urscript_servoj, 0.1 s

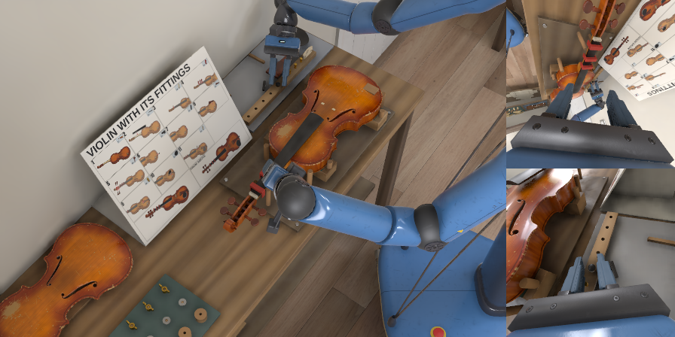R joints 33 39 41 45 -101 66, 577 -355 884, 13 76 -64, 99 -17 0, 26. L joints 4 25 97 51 -108 -101, 578 82 1061, 10 -73 -67, 83 -31 47, 62. Torso joints 720. Base. Camera 614 979 2378, 2 -57 -82, -100 0 -2
servoj([0.5805, 0.6755, 0.7076, 0.7941, -1.7553, 1.1572]) # right
rq_move(185) # right
servoj([0.0631, 0.4424, 1.6961, 0.8926, -1.8897, -1.7706]) # left
rq_move(88) # left
set_torso([0.720])
set_base([0.000, 0.000, 0.0000])

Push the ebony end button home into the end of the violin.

servoj([0.5804, 0.6813, 0.6949, 0.7935, -1.7505, 1.1527]) # right
rq_move(247) # right
servoj([0.0629, 0.4428, 1.6952, 0.8924, -1.8894, -1.7708]) # left
set_base([0.000, 0.000, 0.0003])
